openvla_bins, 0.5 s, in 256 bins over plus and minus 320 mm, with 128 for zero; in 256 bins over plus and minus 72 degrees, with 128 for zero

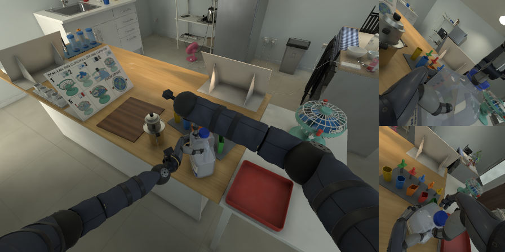R 52 17 699, -1 69 72, 69 -52 51, 58, tips 15 10 124, 24 83 126, 6 84 125, -9 39 66, -21 39 59. L 48 71 786, 94 -10 34, 32 68 -66, 61, tips 14 -6 124, 22 -82 126, 4 -82 126, -13 -84 122, -28 -89 109. Base. Head 8 46. Camera 1622, 0 -69 -72

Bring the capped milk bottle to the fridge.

129 114 113 128 104 103 154 128 128 128 128 128 128 128 128 128 128 128 128 128 128 128 128 128 128 128 128 128 124 129 128 128 128 128 128 128 128 128 128 128 128 128 128 128 128 128 128 128 128
